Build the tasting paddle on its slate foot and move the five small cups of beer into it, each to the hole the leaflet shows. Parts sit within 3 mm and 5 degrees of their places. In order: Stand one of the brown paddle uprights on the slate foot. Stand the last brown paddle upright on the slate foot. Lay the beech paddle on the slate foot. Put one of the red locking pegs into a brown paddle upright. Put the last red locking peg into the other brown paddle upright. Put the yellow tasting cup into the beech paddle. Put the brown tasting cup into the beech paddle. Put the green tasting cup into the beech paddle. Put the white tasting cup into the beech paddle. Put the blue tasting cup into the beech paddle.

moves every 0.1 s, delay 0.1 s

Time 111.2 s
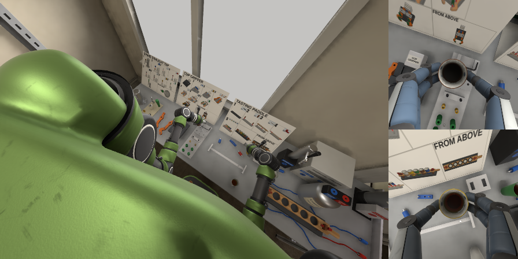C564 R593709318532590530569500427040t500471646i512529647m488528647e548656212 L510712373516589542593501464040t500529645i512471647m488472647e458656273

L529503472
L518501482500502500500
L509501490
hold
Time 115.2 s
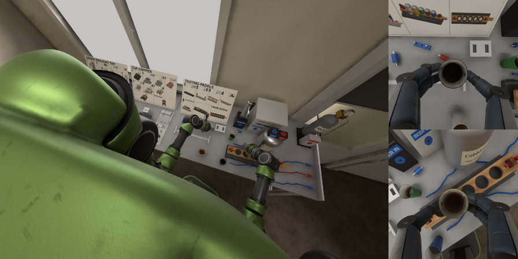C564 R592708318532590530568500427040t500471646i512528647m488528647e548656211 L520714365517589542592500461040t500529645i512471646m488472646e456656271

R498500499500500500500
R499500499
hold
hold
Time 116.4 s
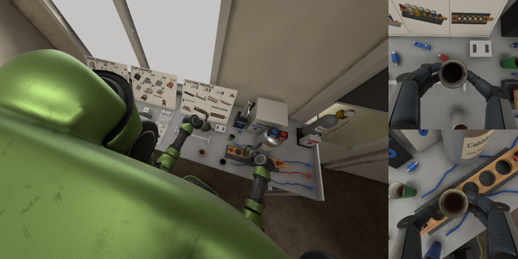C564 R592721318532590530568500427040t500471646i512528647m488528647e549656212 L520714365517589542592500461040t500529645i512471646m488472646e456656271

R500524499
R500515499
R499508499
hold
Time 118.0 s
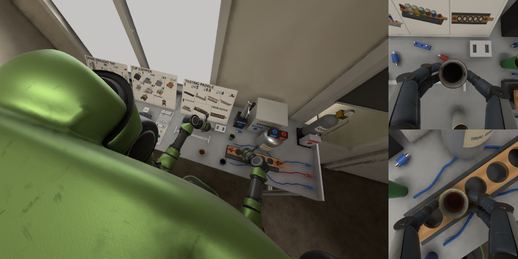C564 R593729318532590530568500427056t500463646i512536647m488537646e550656214 L520714365517589542592500461040t500529645i512471646m488472646e456656271

hold
hold
R500491499
R500480499m500499500
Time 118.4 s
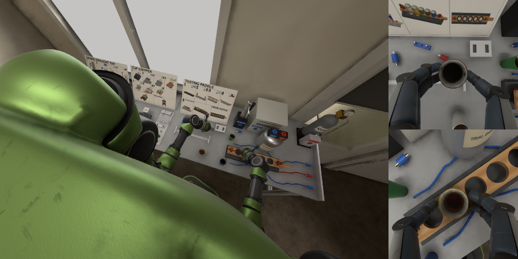C564 R593729318532590530568500427059t500462646i512536647m488540646e550656214 L520714365517589542592500461040t500529645i512471646m488472646e456656271

R499465501m500497500
R497454504500501500500t500497500i500504500m500500501
R491451515500502500500m500501500
R485454527500504500500m500501500
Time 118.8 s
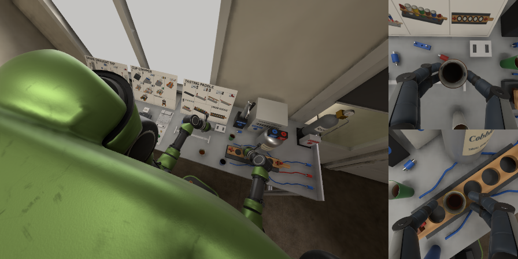C564 R592718319532590530568500426061t500461646i512538647m488539647e549656213 L520714365517589542592500461040t500529645i512471646m488472646e456656271

R478467541500506499500
R473480550500507499500
R470490557501508500500
R468496559501508500500
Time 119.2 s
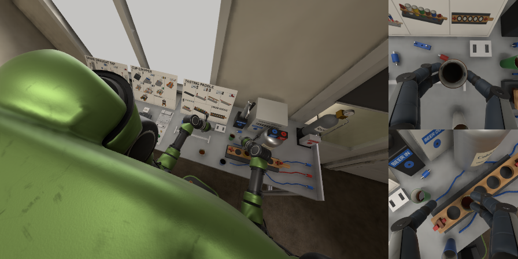C564 R585708333535590527563499422063t500459646i512540647m488540647e553656223 L520714365517589542592500461040t500529645i512471646m488472646e456656271

R469506555501507500500
R472516549501506500500
R479528536501505500500
R486536524
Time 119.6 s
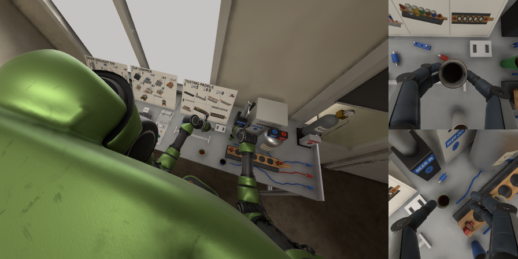C564 R577709349537589525557499418064t500459646i512540647m488540647e553654235 L520714364517589542592500461040t500529645i512471646m488472646e456656270

R493535511501502500500
R497528504
R499517500
hold
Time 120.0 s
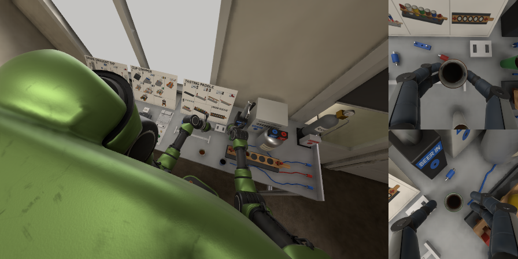C564 R573721355538589524554500416064t500459646i512540647m488540647e553652243 L520714364517589542592500461040t500529645i512471646m488472646e456656270

R500503499
hold
hold
hold
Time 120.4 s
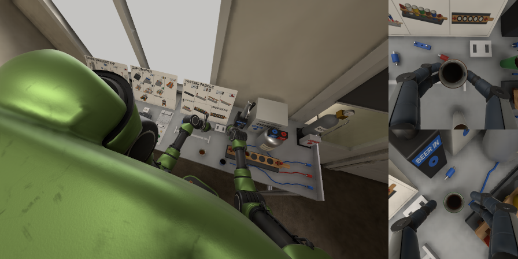C564 R573723355538589524554500416064t500459646i512540647m488540647e553652243 L520714364517589542592500461040t500529645i512471646m488472646e456656270

R500505498
R500512498
R499521498
R499525499t500504500i500496500m500496500
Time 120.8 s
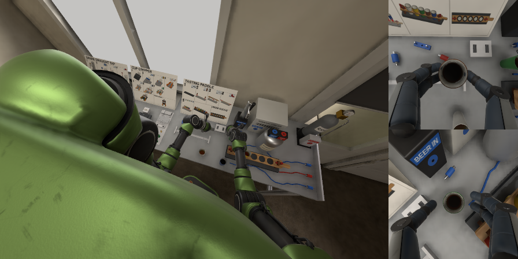C564 R573725355538589525554500416064t500459646i512540647m488540647e553652244 L520714364517589542592500461040t500529645i512471646m488472646e456656271

R499524499t500505500i500495500m500495500
R500519498i500495500m500495500
R500512498t500505500i500495500m500495500
Rt500505500i500495500m500495500
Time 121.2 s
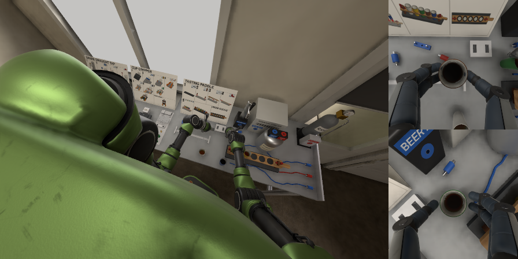C564 R573733355538589524554500416055t500464646i512536647m488535647e554651246 L520714364517589542592500461040t500529645i512471646m488472646e456656270

Rt500505500i500495500m500495500
Rt500506500i500495500m500495500
R500499499t500506500i500495500m500495500
Rt500506500i500494500m500495500
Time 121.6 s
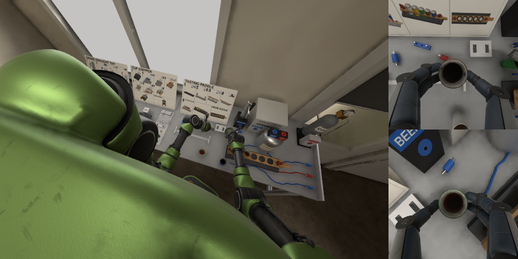C564 R573734355538589525554500416044t500470646i512530647m488530647e554651247 L520714364517589542592500461040t500529645i512471646m488472646e456656270

Rt500502500i500499500m500499500
Rt500505498i500497499m500497499
Rt500508497i500494498m500494498
Rt500510497i500492498m500493498
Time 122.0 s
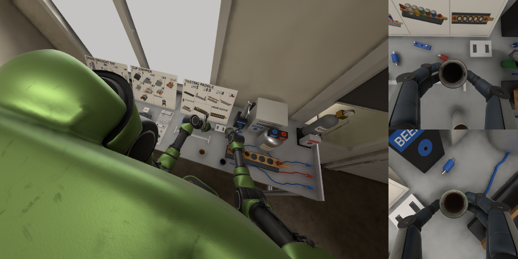C564 R573734355538589525554500416042t500471646i512530647m488529647e554651247 L520714364517589542592500461040t500529645i512471646m488472646e456656270

R500494499 L504499497500501500500
R500485499m500493499 L511498493500502500500
R502472497 L523497486500504500500
R506458495 L535495479500506500500
